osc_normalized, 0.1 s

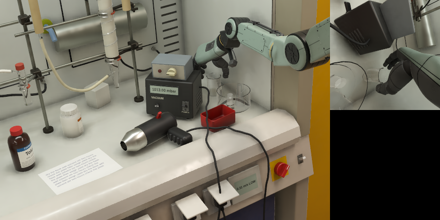R 689 535 81, 48 -6 -87, 6 100 -3, 68, tips 19 12 149, 27 99 150, 5 99 150, -16 95 146. Camera -995 192 901, 83 26 -48, 26 -96 -8

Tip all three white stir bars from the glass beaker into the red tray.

[-0.020, 0.001, 0.135, -0.006, -0.009, 0.001, -0.32, 0.000, 0.000, 0.000, 0.000, 0.000, 0.000, 0.000, 0.000, 0.000, 0.000, 0.000, 0.000]
